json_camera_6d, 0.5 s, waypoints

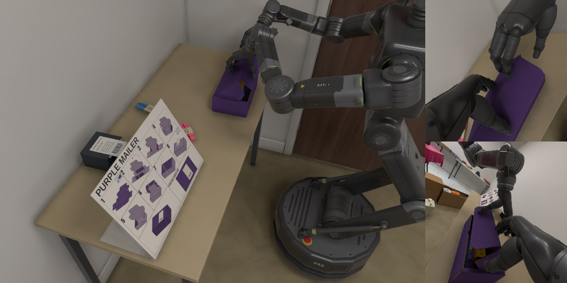R 176 -384 1520, -24 88 41, -49 25 -83, 76, tips 15 1 125, 22 93 125, 5 92 125, -13 93 121, -27 94 108. L 130 -297 1459, 6 75 66, 72 42 -55, 96, tips 15 9 124, 21 -103 125, 4 -102 126, -12 -102 122, -28 -101 104. Base. Camera 1769, 1 -70 -71
{"right": {"position": [0.176, -0.384, 1.520], "rotation": [0.837, 0.399, -0.375, -0.493, 0.250, -0.833], "gripper": 0.076, "thumb": [0.015, 0.001, 0.125], "index": [0.022, 0.093, 0.125], "middle": [0.005, 0.092, 0.125], "ring": [-0.013, 0.093, 0.121], "little": [-0.027, 0.094, 0.108]}, "left": {"position": [0.130, -0.297, 1.459], "rotation": [0.690, -0.507, 0.516, 0.721, 0.421, -0.551], "gripper": 0.096, "thumb": [0.015, 0.009, 0.124], "index": [0.021, -0.103, 0.125], "middle": [0.004, -0.102, 0.126], "ring": [-0.012, -0.102, 0.122], "little": [-0.028, -0.101, 0.104]}, "base": [0.000, 0.000, 0.000]}

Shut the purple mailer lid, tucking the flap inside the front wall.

{"right": {"position": [0.172, -0.376, 1.543], "rotation": [0.806, 0.428, -0.410, -0.543, 0.256, -0.800], "gripper": 0.076, "thumb": [0.015, 0.001, 0.125], "index": [0.022, 0.092, 0.125], "middle": [0.005, 0.092, 0.125], "ring": [-0.013, 0.093, 0.121], "little": [-0.027, 0.094, 0.108]}, "left": {"position": [0.121, -0.274, 1.480], "rotation": [0.647, -0.542, 0.537, 0.762, 0.494, -0.419], "gripper": 0.094, "thumb": [0.015, 0.009, 0.124], "index": [0.021, -0.102, 0.126], "middle": [0.004, -0.101, 0.126], "ring": [-0.012, -0.102, 0.122], "little": [-0.028, -0.101, 0.104]}, "base": [0.000, 0.000, 0.000]}
